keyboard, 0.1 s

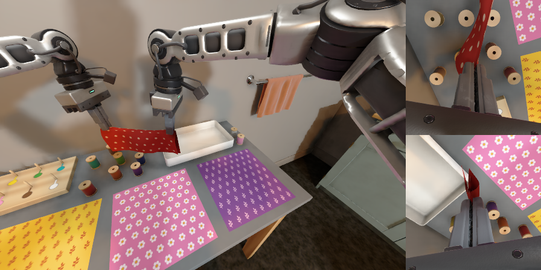R -98 230 336, -12 99 1, -10 0 -99, 2. L -306 231 358, 12 99 -2, -10 0 -99, 2. Base. Camera 423, 0 60 80, 100 0 0

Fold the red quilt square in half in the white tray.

R> x1 L> d1 x1 B 4 0 2.0
